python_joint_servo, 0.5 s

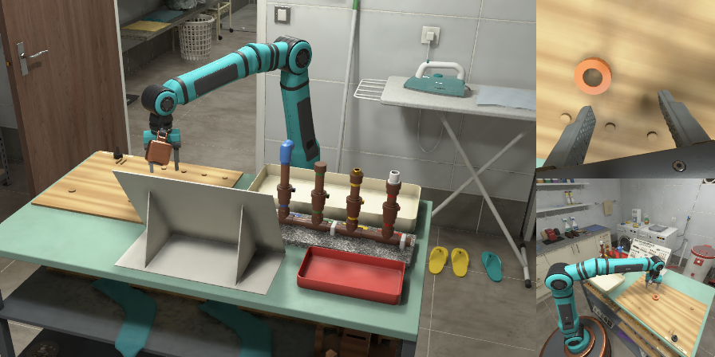R joints 1 5 94 0 81 -59, 713 -8 959, 0 1 -100, -85 53 1, 66. Base. Camera 1664 1472 1811, -61 -65 -46, -73 68 2
arm.servo_j([0.014, 0.095, 1.635, 0.006, 1.412, -1.030])
arm.gripper.move(0.066)
base.move(0.000, 0.000, 0.000)

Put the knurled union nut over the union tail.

arm.servo_j([0.074, 0.140, 1.656, 0.007, 1.341, -1.172])
